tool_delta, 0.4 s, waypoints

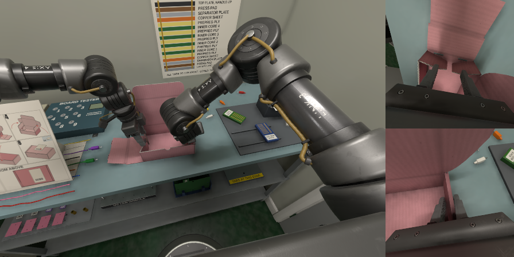R -11 502 442, 4 78 62, 96 -20 19, 21. L -208 466 386, 14 99 3, -20 -1 98, 53. Base. Head -10 47. Camera 539, 0 73 68, 100 0 0

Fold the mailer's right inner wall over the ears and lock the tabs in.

R500500502500500500491 L503501509501501500501 B500500500
